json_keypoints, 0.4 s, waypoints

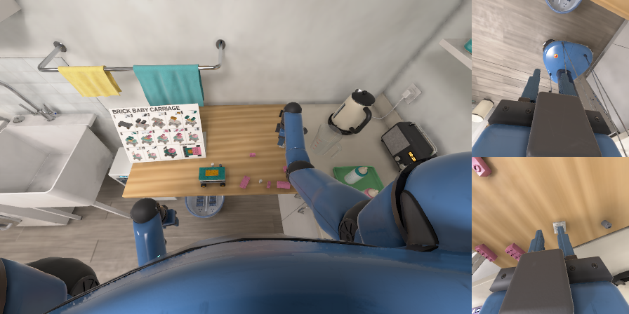R 609 -357 68, -1 0 -100, 89 -46 -1, 29. L 265 234 91, 0 0 -100, 0 -100 0, 40. Base. Head -10 59. Camera 97 -12 833, 51 -9 -86, -17 -99 0
{"right": {"points": [610.1, -357.1, 188.3, 587.2, -345.3, 68.5, 631.0, -368.2, 68.1]}, "left": {"points": [264.6, 233.7, 211.1, 264.8, 203.6, 91.0, 264.7, 263.9, 91.1]}, "base": [0.0, 0.0, 0.000], "head": [-0.173, 1.031]}

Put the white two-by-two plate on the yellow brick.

{"right": {"points": [620.6, -383.1, 172.2, 599.1, -371.1, 52.2, 642.5, -394.7, 52.3]}, "left": {"points": [264.7, 233.8, 210.9, 264.8, 203.7, 90.9, 264.7, 264.1, 90.9]}, "base": [0.1, 0.0, -0.001], "head": [-0.175, 1.031]}
